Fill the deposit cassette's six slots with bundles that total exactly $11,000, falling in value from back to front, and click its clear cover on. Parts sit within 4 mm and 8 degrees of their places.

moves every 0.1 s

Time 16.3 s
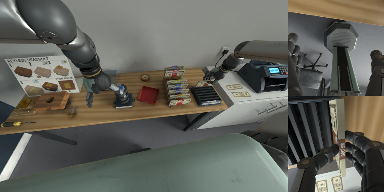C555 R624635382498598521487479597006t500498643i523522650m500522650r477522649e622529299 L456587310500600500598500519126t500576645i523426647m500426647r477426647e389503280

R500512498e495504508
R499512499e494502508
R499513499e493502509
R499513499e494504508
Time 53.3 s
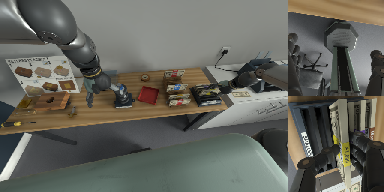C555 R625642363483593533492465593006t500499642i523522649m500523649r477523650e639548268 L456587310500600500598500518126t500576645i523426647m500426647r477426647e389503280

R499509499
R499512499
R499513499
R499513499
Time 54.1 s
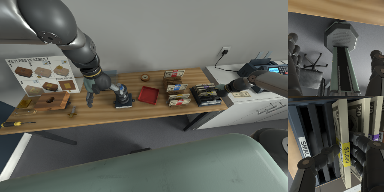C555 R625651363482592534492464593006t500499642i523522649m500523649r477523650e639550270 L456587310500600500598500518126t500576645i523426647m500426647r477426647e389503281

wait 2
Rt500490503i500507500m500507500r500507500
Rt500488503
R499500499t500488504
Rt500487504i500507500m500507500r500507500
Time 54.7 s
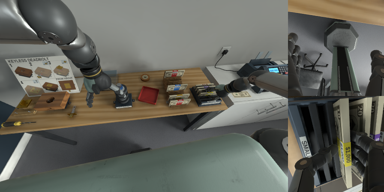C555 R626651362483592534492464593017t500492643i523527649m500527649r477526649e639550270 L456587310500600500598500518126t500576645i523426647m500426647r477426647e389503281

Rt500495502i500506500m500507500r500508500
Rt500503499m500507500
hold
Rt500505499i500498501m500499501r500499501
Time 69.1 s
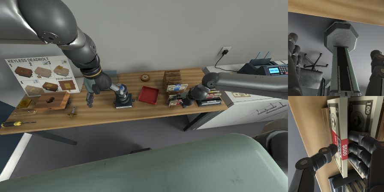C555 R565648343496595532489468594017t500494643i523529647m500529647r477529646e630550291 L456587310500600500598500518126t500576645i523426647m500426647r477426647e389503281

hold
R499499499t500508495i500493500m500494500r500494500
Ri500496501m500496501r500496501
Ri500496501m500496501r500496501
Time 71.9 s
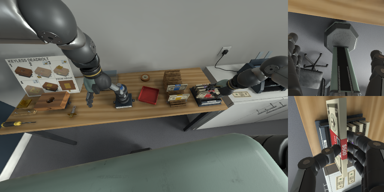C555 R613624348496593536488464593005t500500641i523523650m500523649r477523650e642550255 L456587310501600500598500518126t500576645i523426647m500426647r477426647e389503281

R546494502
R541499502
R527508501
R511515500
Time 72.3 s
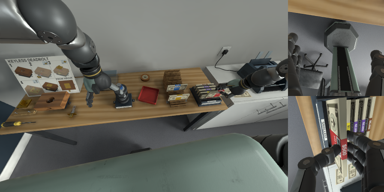C555 R627626349497593536487464592005t500500641i523523650m500523649r477523650e642550251 L456587310500600500598500518126t500576645i523426647m500426647r477426647e389503281

R502513499
R500507499
R499503499
hold
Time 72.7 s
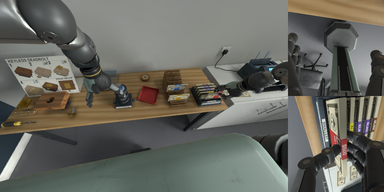C555 R628630349497593536487464592005t500500641i523523650m500523649r477523650e642550251 L456587310500600500598500518126t500576645i523426647m500426647r477426647e389503280

hold
hold
R499503498504501501500
R499508498508501503500
R499513498e500505487
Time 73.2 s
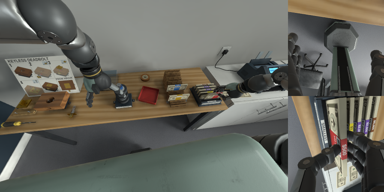C555 R628632349496591541489459590005t500500641i523523650m500523649r477523650e642550247 L456587310500600500598500518126t500576645i523426647m500426647r477426647e389503280

R499515498e500504498
R499514499
R499513499
R499513499
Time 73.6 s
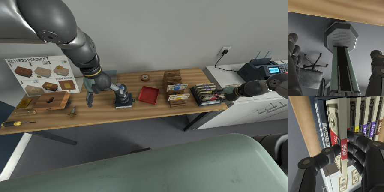C555 R628638349495590542489457590005t500500641i523523650m500523649r477523650e642551248 L456587310500600500598500518126t500576645i523426647m500426647r477426647e389503280

R499513499501500500500
R500513499
R500513499
R499511499
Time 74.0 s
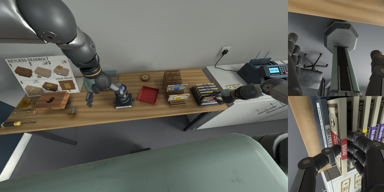C555 R628645350495590543489457590005t500500641i523523650m500523649r477523650e642551250 L456587310500600500598500518126t500576645i523426647m500426647r477426647e389503281

R499508499
hold
hold
R499499499
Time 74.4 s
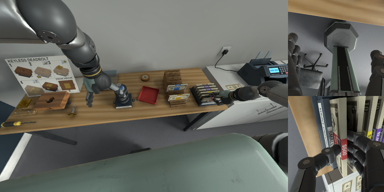C555 R628647350495590543489457590005t500500641i523523650m500523649r477523650e642551250 L456587310500600500598500518126t500576645i523426647m500426647r477426647e389503280

hold
Rt500498501i500505500m500505500r500505500
Rt500496502i500507500m500507500r500507500
Rt500495503i500507500m500507500r500507500
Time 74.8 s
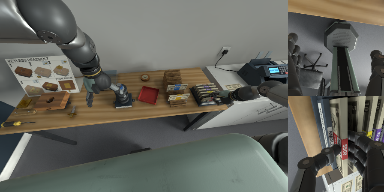C555 R628647350495590543489457590010t500499641i523526650m500527649r477527650e642551251 L456587310500600500598500518126t500576645i523426647m500426647r477426647e389503281

Ri500503500m500503500r500503500
Rt500499500i500499500m500499500r500499500
Rt500502499i500497500m500497500r500497500
hold
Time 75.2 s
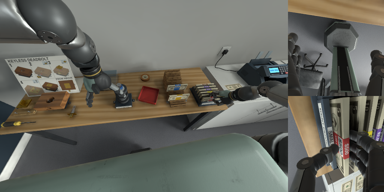C555 R628647350495590543489457590014t500497643i523528650m500529649r477529650e642551251 L456587310500600500598500518126t500576645i523426647m500426647r477426647e389503281

hold
hold
hold
R499493499t500485503i500489497m500488497r500488497
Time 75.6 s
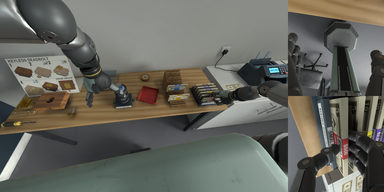C555 R628647350495590543489457590011t500498642i523527650m500527649r477527650e642551251 L456587310500600500598500518126t500576645i523426647m500426647r477426647e389503281

R499485499t500481503i500492497m500492497r500492497
R499478499t500480502i500498497m500497497r500497497
R496473499500499500500t500483501i500506499m500505499r500505498
R483470504499497499500t500485500i500510500m500510500r500510499
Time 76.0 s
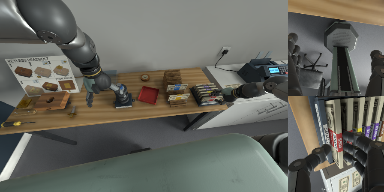C555 R627639350495590543489457589025t500479645i523522647m500522646r477522647e642550248 L456587310500600500598500518126t500576645i523426647m500426647r477426647e389503280

R470472508498494499500t500486500i500511500m500511500r500511500
R461478513498490498500
R457483514498487498500m500505500r500505500
R454485514497486498500
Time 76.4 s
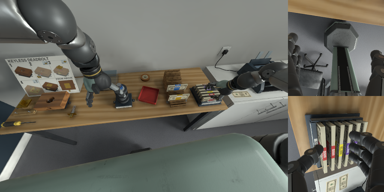C555 R612629355491591540476459588048t500466645i523532647m500532647r477532647e641549257 L456587310500600500598500518126t500576645i523426647m500426647r477426647e389503281

R454486514497485497500
R455486514497484497500
R455486514497483497500
R455486514497484497500e486488542 Le501499501
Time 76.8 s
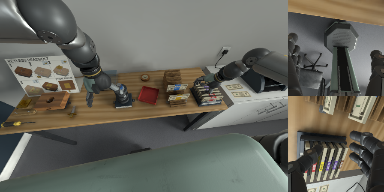C555 R592624360487594533453465581050t500465645i523533647m500533647r477533647e638546273 L456587310500600500598500518126t500576645i523426647m500426647r477426647e389503280

R454485514497485498500
R454484514497486498500
R456487512497487498500
R462488511499490498500
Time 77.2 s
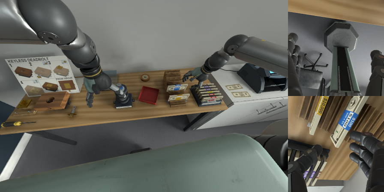C555 R573618366485595526436471571050t500465645i523533647m500533647r477533647e630541290 L456587310500600500598500518126t500576645i523426647m500426647r477426647e389503280

R471491508499493499500
R484495503
R495497500500499500500
hold
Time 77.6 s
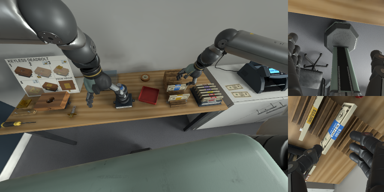C555 R566616368484596523431472567050t500465645i523533647m500533647r477533647e626539297 L456587309500600500598500518126t500576645i523426647m500426647r477426647e389503280

hold
hold
B504505503
B511515509
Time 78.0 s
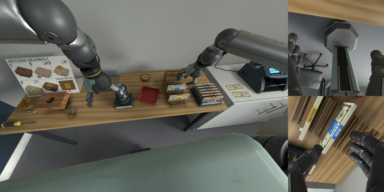C555 R565616369484596524431472567050t500465645i523533647m500533647r477533647e625539297 L456587310500600500598500518126t500576645i523426647m500426647r477426647e388503281

B519526515
R493499501 B526535521
B531543526
B535548529
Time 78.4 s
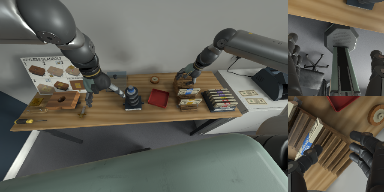C555 R564616369484596524431472567050t500465645i523533647m500533647r477533647e624539298 L455588310500600500598500519126t500576645i523426647m500426647r477426647e388504280

B537551530
B537551531
B535550530
B532545527
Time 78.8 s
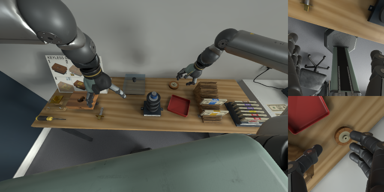C555 R566616368484596524431472567050t500465645i523533647m500533647r477533647e626539296 L456587309501600500598500518126t500576645i523426647m500426647r477426647e389503280

B528538524
B523530519
B516521513
B508511507
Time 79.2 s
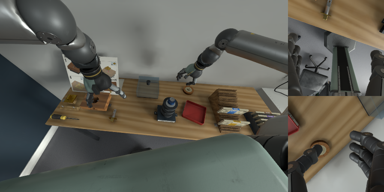C555 R566616368485596523431473567050t500465645i523533647m500533647r477533647e627539296 L457588309501600500598499518126t500576645i523426647m500426647r477426647e391503279

hold
hold
hold
hold
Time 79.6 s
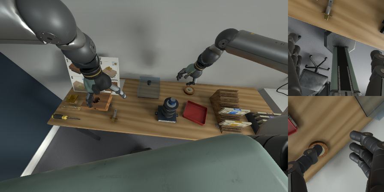C555 R566616368484596524431472567050t500465645i523533647m500533647r477533647e625539297 L456587309500600500598500518126t500576645i523426647m500426647r477426647e388503281

hold
hold
hold
hold
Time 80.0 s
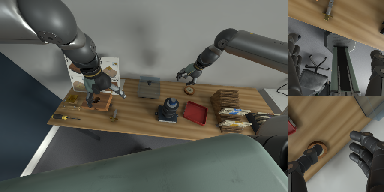C555 R566616368484596524431472567050t500465645i523533647m500533647r477533647e626539296 L456588310501600500598499519126t500576645i523426647m500426647r477426647e390503280

hold
R498499499
R487500503
R475501507500499500500
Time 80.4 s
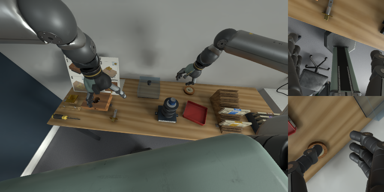C555 R564616369484596524431472567050t500465645i523533647m500533647r477533647e624539298 L456587310500600500598500518126t500576645i523426647m500426647r477426647e389503280

R464502511499495499500
R457503513498490498500
R455502513498486497500
R457502512497484497500e461494533
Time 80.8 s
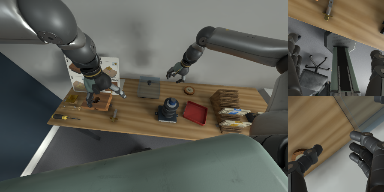C555 R547618374484597519422476558050t500465645i523533647m500533647r477533647e612538311 L456587310500600500598500519126t500576645i523426647m500426647r477426647e389503280

R459502512497484497500e460494530
R461502512497484497500e458493527
R461502511497484497500
R460502511497484498500e451492523
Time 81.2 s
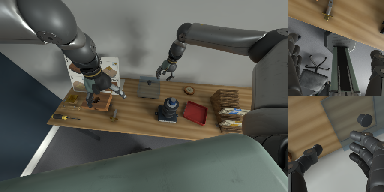C555 R530619379485598510409482538050t500465645i523533647m500533647r477533647e594535323 L456587309500600500598500518126t500576645i523426647m500426647r477426647e389503280

R458503512497483498500e446491521
R458503513498484497500e443494518
R460508511498487498500e443502515
R465514509498491498500
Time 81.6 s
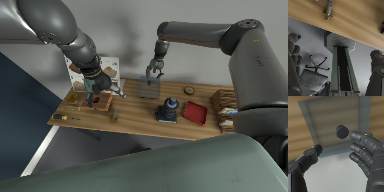C555 R512622385487599502402487517050t500465645i523533647m500533647r477533647e571533330 L456587309500600500598500518126t500576645i523426647m500426647r477426647e390503280

R478518506500495499500
R490518502
R499510500
hold
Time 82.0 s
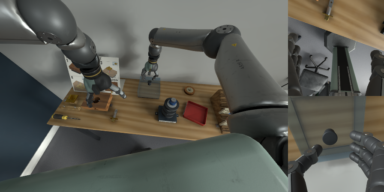C555 R506629387488599502401488512050t500465645i523533647m500533647r477533647e562537332 L456587309501600500598499518126t500576645i523426647m500426647r477426647e390503280

R501499498
R500499498
R501501499
R505509499500498500500
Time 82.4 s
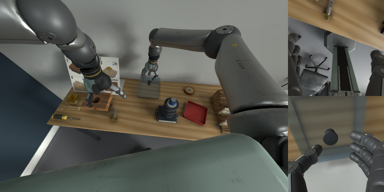C555 R506629387488599502402488513050t500465645i523533647m500533647r477533647e563537332 L456587309501600500598499518126t500576645i523426647m500426647r477426647e390503280

R508518499499497500500
R507522499
R503521499500499500500
R500511499
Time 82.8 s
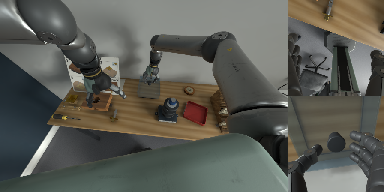C555 R508638387488599501401488510050t500465645i523533647m500533647r477533647e563542332 L456587309501600500598500518126t500576645i523426647m500426647r477426647e389503280

R500503498
hold
hold
hold
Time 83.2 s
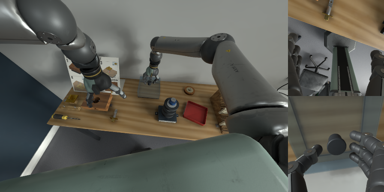C555 R508639387488599501401488509050t500465645i523533647m500533647r477533647e563542332 L456587309501600500598499518126t500576645i523426647m500426647r477426647e390503280

hold
hold
R501499499
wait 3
Rt500513501i500493501m500493501
Ri500494502m500494502
Rt500514500m500494501
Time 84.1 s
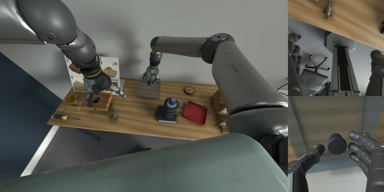C555 R508639387488599501401488509039t500472646i523529648m500529648r477533647e563542332 L456587309501600500598499518126t500576645i523426647m500426647r477426647e390503280

Rt500513499i500493501m500492500
Ri500492500m500491500
Ri500491500m500491500
Rt500508499i500491499m500491499
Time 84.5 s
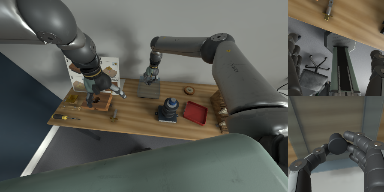C555 R509639387488599501401488509022t500482646i523521649m500522649r477533647e563542332 L456587309501600500598500518126t500576645i523426647m500426647r477426647e390503280

Rt500510498i500491499m500489498
Rt500512497i500490498
Rt500514496i500490498
Rt500515494
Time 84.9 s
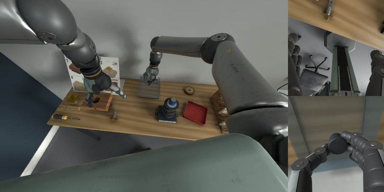C555 R509639387488599501401488509020t500484646i523517649m500521649r477533647e563542332 L456587309501600500598499518126t500576645i523426647m500426647r477426647e390503280

Rt500515493
hold
R500495499
R500490498
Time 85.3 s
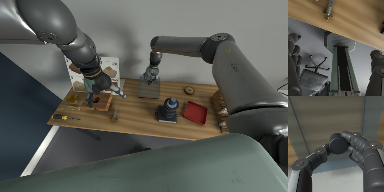C555 R508638387488599501401488509019t500485645i523518649m500522649r477533647e563542332 L456587309501600500598500518126t500576645i523426647m500426647r477426647e390503280

R502480498
R506471498
R518465496500499501500
R532465493e528478493
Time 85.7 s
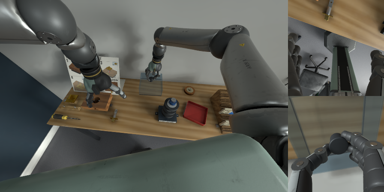C555 R514626386487599501401487509019t500485645i523518649m500522649r477533647e568536331 L456587309501600500598499518126t500576645i523426647m500426647r477426647e390503280

R543470491500498500500
R547475490500497500500
R549477491500497500500
R548477491499497500500
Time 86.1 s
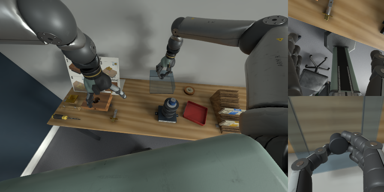C555 R534616383487599501401487505019t500486645i523518649m500522649r477533647e585529325 L456588309501600500598500518126t500576645i523426647m500426647r477426647e389503280

R547477490499497500500e528483483
R547478490500497499500e525478481
R547477490500496499500
R547477490500496500500
